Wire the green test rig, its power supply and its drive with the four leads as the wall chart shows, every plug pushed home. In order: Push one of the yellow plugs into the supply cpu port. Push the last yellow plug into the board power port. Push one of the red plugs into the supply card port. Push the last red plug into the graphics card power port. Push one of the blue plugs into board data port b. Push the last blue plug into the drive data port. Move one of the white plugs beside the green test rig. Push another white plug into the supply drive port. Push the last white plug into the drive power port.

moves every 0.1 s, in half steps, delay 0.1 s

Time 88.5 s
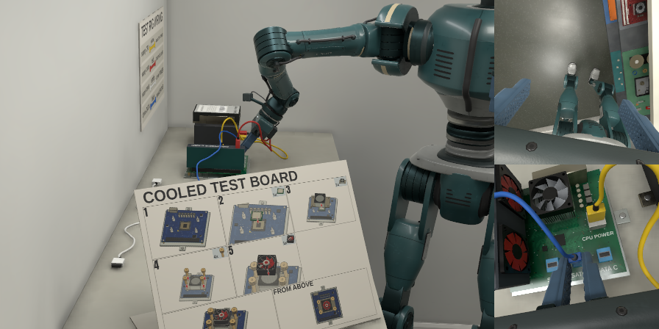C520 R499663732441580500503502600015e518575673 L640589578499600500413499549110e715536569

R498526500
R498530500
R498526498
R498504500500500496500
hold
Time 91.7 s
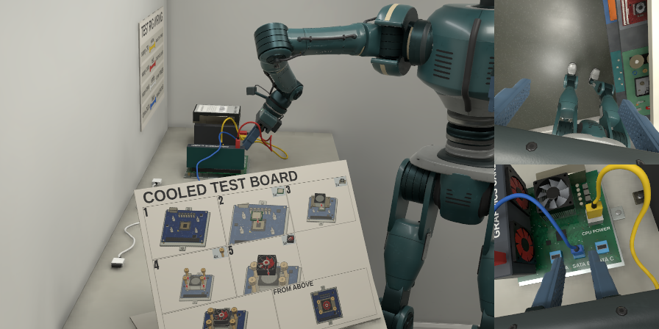C520 R504655732443582501504501600030e519570669 L640589579499600500413499549110e715536569

R514414473502490498530e519472447
R489410453504484494500
R468410436507478490500
R453416425507474490500
R447426420507472490500
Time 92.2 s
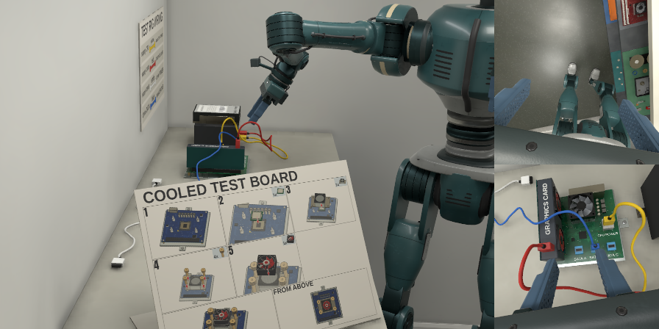C520 R504634722446584497492498600051e526562653 L640589579499600499413499549110e714536569

R442442412507468490500
R436460404507464490500e554490439
R433478397505462490500e545502451
R433492397505462490500
R433498395505460490500
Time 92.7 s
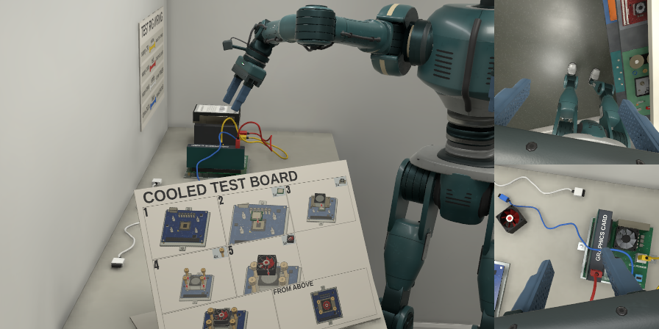C520 R488620695458590486459495591060e542557634 L640589579499600499413499549110e715536569

R433502395503460492500
R435506396500460494500
R435514398500460494500
R436530400500462494500
R440548406498464496500
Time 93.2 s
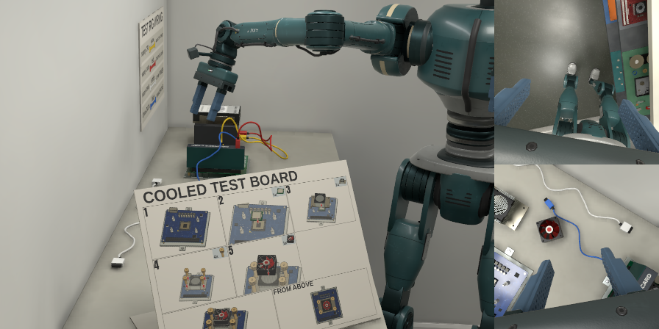C520 R471622667472593476428496570060e543560632 L640589579499600500413499549110e715536569

R445568414498466498500
R451584425498470498500
R456594431496474500500
R462596441496478500500
R469588454496482500500
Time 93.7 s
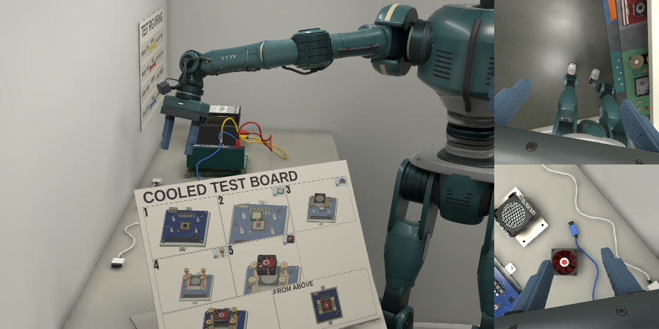C520 R458642645483593468412500547060e536574639 L640589579499600500413499549110e715536569

R476578468498488502500
R487560485498494502500
R494542496
R498522502
hold
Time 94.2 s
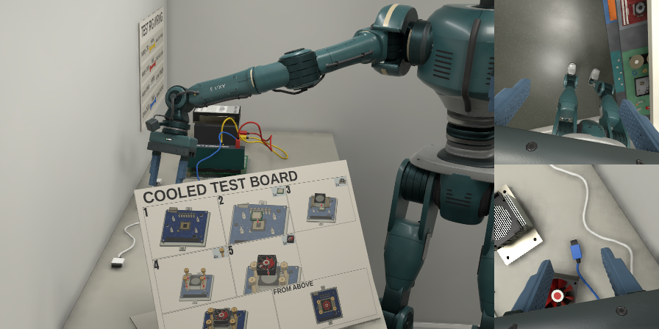C520 R455658638486593465408501539060e532583644 L640589579499600500413499549110e715536569

hold
hold
R502522496500498500471
R503546490
R503556490502496500500
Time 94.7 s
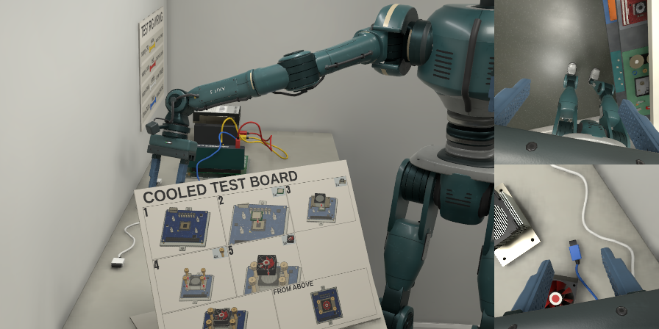C520 R455662638486593465408500539055e532586645 L640589579499600500413499549110e715536569

R503552492
R502544494
R500534498
R500518500
R500506500
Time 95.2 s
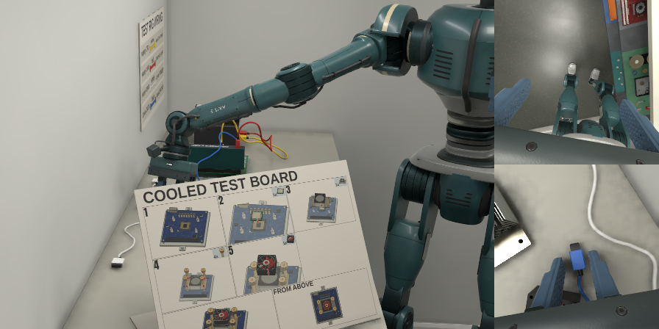C520 R455673637486593466407500538031e532592649 L640589579499600500413499549110e715536569

hold
hold
R498482502500500500529
R498462504
R498446506498502500500
R498444506
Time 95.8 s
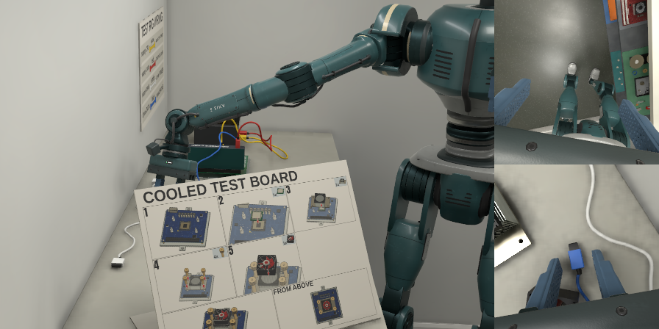C520 R455668637486593465407500538048e532588646 L640589579499600500413499549110e715536569

R497452508500502500500
R500464506500502500500
R500480502
hold
hold
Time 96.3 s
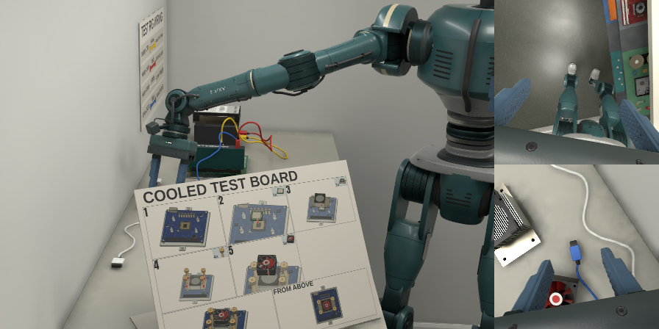C520 R455659638485593465408500539060e532583644 L640589579499600500413499549110e715536569

hold
hold
R502524498500498500471
R502546494
R503556492500498500500
R503552492502498500500
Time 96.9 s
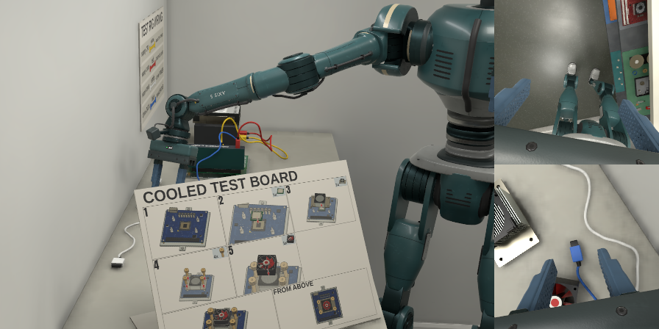C520 R455665638486593465408500538043e532588646 L640589579499600500413499549110e715536569

R502544494
R500532498
R500518500
hold
hold
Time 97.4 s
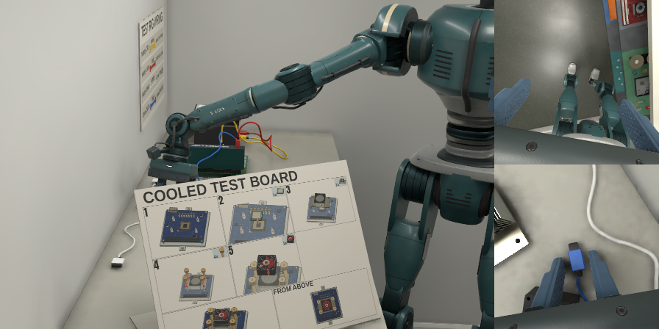C520 R455673637486593466407500538031e532592649 L640589579499600500413499549110e715536569

hold
hold
R500502498500498500469
hold
hold
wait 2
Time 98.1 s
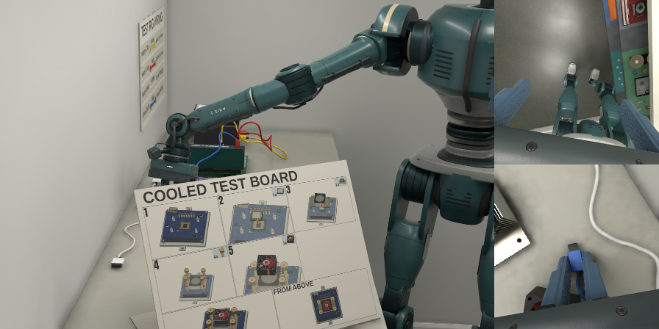C520 R455673636486593465407500537015e532592649 L640589579499600500413499549110e715536569

hold
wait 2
R502484506
R503466512500502500500
R507448518500504500500
R512436533500506500500
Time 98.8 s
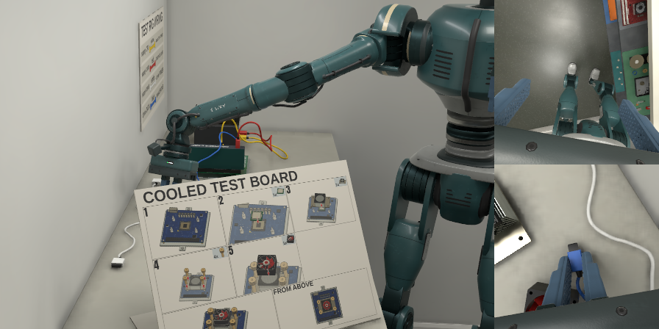C520 R456669638486593465407500538015e533588646 L639589579499600500413499549110e714536569

R516430559502512498500e512458473
R518430585504518496500
R522434598502524496500
R521434604502526496500
R523436608504526496500
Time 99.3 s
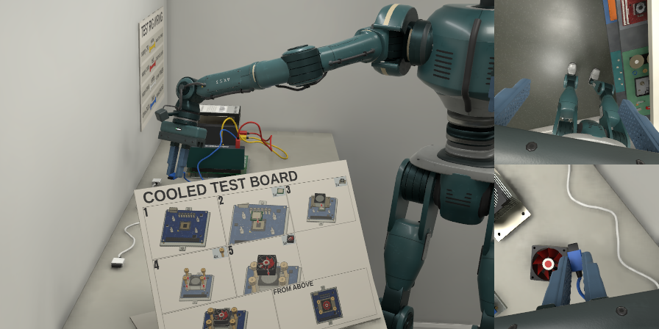C520 R460651658482594469414500552015e534576642 L640589579499600500413499549110e714536569

R523436608504526496500
R523436606502528496500
R521434606502528496500
R521436606502526498500
R523436606504526498500
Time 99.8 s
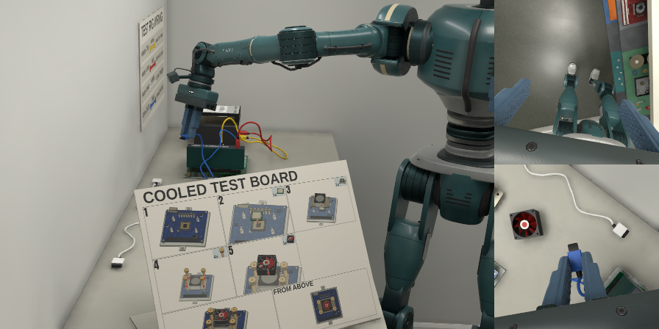C520 R465634686478595477430501571015e529566647 L640589579499600500413499549110e715536569

R525438606502528500500e480476537
R527442606502528500500e477482543
R539458609502528500500
R551474608502528500500
R563492606500528502500
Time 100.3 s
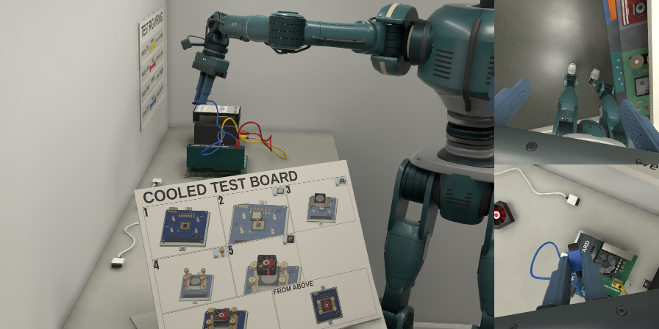C520 R473619715474595485450500587015e523561659 L640589579499600500413499549110e715536569

R569502605502528502500
R571510603502528502500
R570514601500528502500e480510565
R570522601500528502500e481512571
R570532599500526502500e483516575
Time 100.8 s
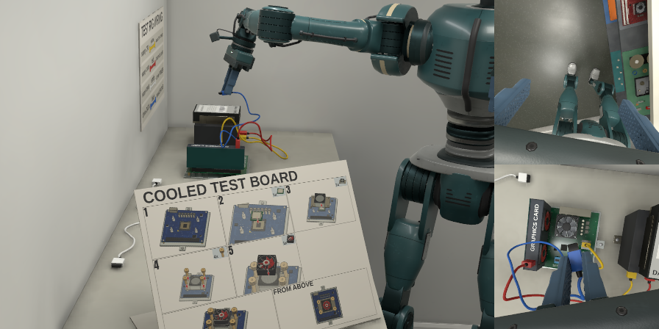C520 R491621743468595492474499597015e517562675 L640589579499600500413499549110e715536569

R568546595500526502500
R564556592500524502500
R561566586500524504500
R553568580500522504500
R534568566500518502500
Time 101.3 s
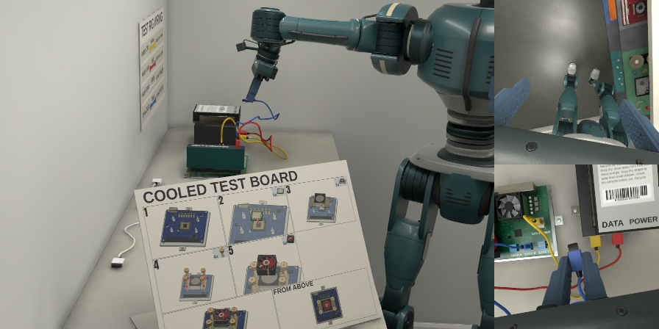C520 R508635768465593499497500600015e516565699 L640589579499600500413499549110e715536569

R509564549500512502500
R488552527502508502500
R479536511
R484516501
hold
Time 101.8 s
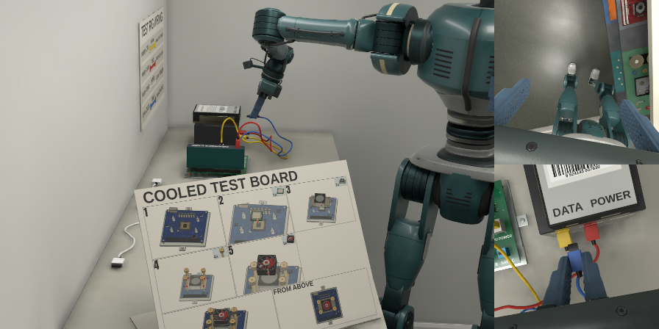C520 R507649777463593503505499600015e517567708 L640589579499600500413499549110e715536569

hold
hold
hold
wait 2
R498500502
R494500504
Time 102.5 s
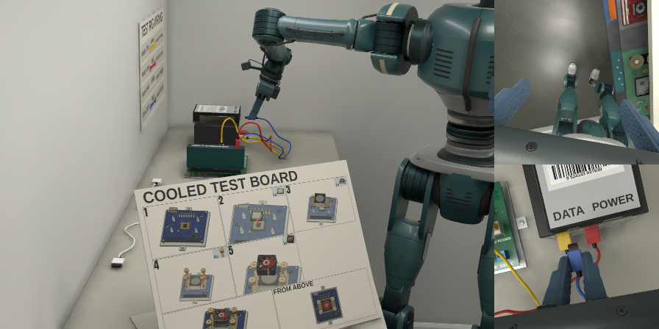C520 R507649777463593503505499600015e517567708 L640589579499600500413499549110e715536569

R490500505500500498500
R490498505
R490498505
R490498505
R488500503500498500500
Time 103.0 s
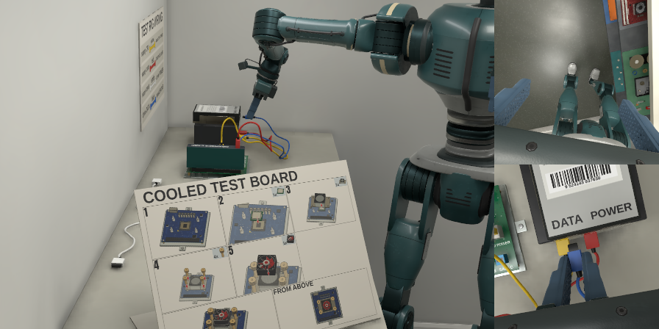C520 R505649779464593503505499600015e517567708 L640589579499600500413499549110e715536569

R488500501
R490500501
R488500501
R486500501
R484502501
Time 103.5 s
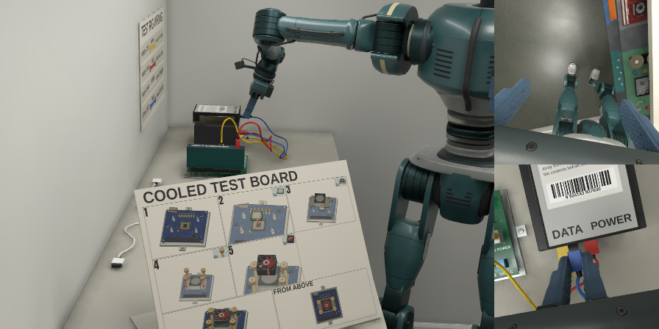C520 R503648779465594502504499600015e517567709 L640589579499600500413499549110e715536569

R480502501
R476502502
R474502502
R470502502
R466502504
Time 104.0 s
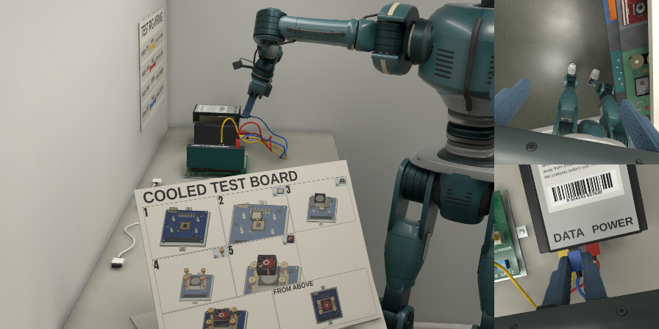C520 R502648779466594502504500600015e517567709 L640589578499600500413499549110e715536569

R468502504
R466502504
R460502503
R496504502500500500500
hold
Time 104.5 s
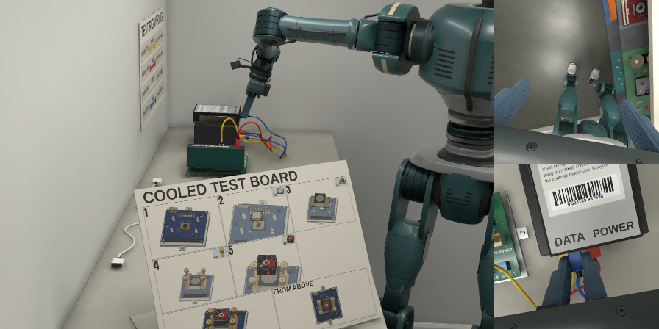C520 R501648779468595501504500600015e517567709 L640589578499600500413499549110e715536569

hold
hold
hold
hold
R498504500
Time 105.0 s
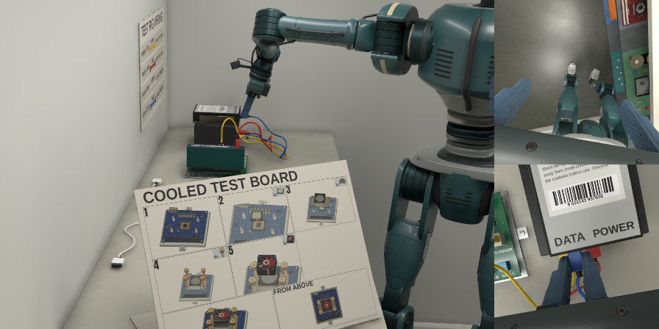C520 R501648779467594501504500600015e517567709 L640589579499600500413499549110e715536569

R502504500
hold
R504504500
hold
hold
R500500500500500500500
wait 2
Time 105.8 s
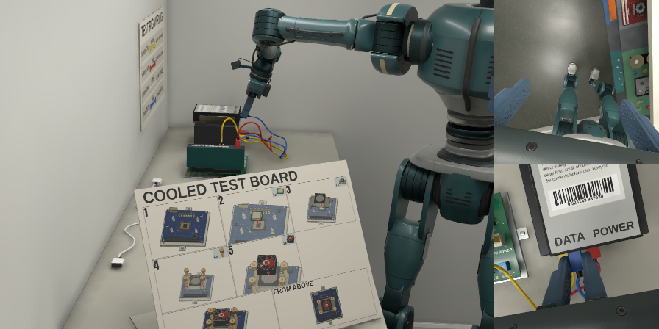C520 R501648779466594501504500600015e517567709 L640589579499600500413499549110e715536569

hold
R500500500500500500515
hold
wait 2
R502494500
R510474501500500498500
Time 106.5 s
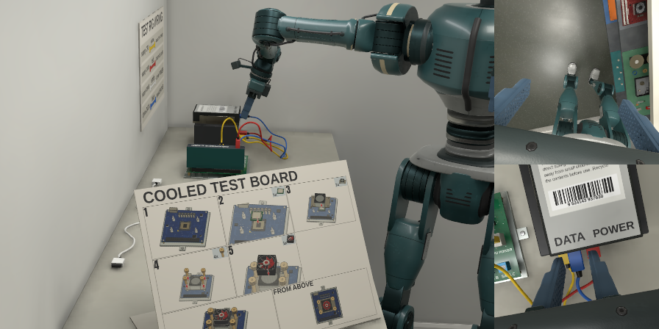C520 R501648779466594501504500600030e517567709 L640589579499600500413499549110e715536569

R511456493502496498500
R498442474508486499500
R481444455514472499530
R460464437520460497500
R449484426524454496500
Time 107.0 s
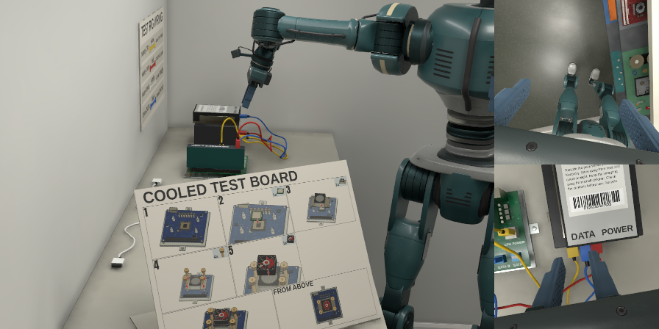C520 R500636772467594504490492599038e515565695 L640589579499600499413499549110e714536569

R443492422526452494500
R443494422526452494500e508510402
R443496422524450494500e512520411
R441498420524450494500e518518415
R441500422525452492500e521516421
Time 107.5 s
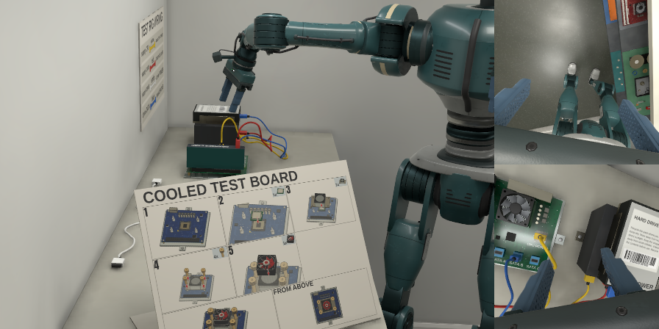C520 R485634751468594512447472580060e518567670 L640589579499600499413499549110e714535569

R443500422525452492500
R443498422525452490500
R443500422525452490500
R441500422525452490500
R441500422525452490500
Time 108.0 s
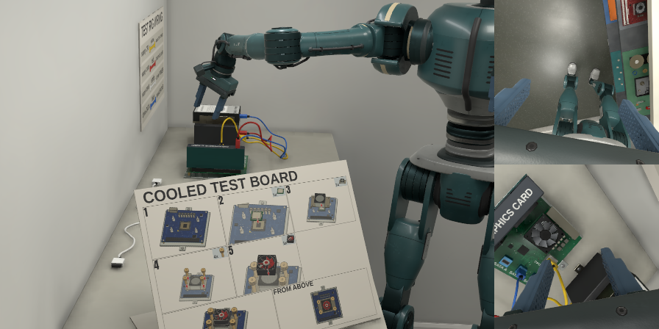C520 R470634730469593520417463541060e525573653 L640589579499600499413499549110e715536569

R441504422525452488500
R443514422525452486500
R441530422525452486500
R441544422525454486500
R443558422523454485500
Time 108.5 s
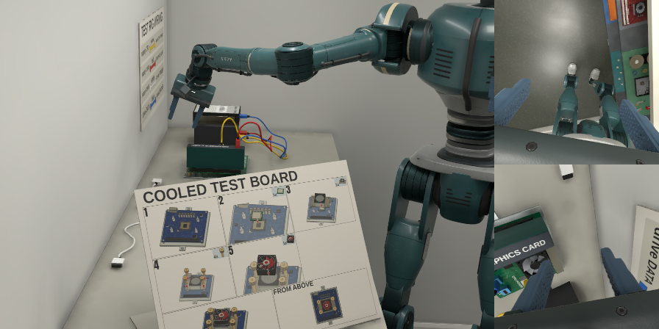C520 R455639709469591528405470493060e531583646 L640589579499600500413499549110e715536569

R447568428521458485500
R458570443517466489500
R469562460512476493500
R483550479506486496500
R495536492
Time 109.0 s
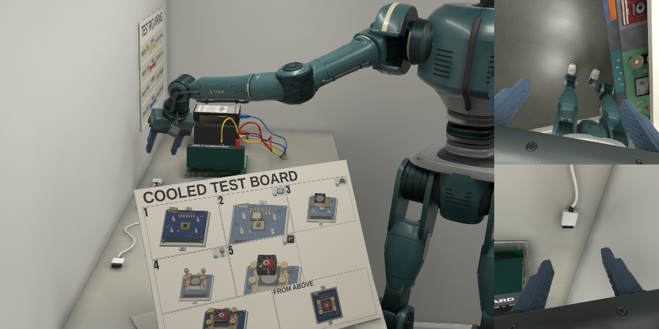C520 R444656693469589533410484460060e531594651 L640589579499600500413499549110e715536569

hold
R500504500500500500500
hold
hold
R496522504500498500487
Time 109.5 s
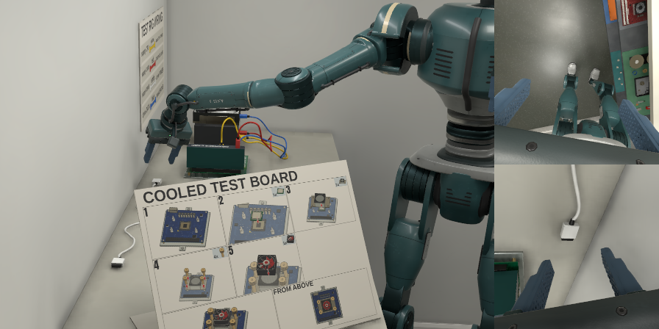C520 R444659693469589533410484458060e531595651 L640589579499600500413499549110e715536569

R494544504498496500500
R494554506498494500500
R494550504498494500500
R496542502
R500532500500498500500
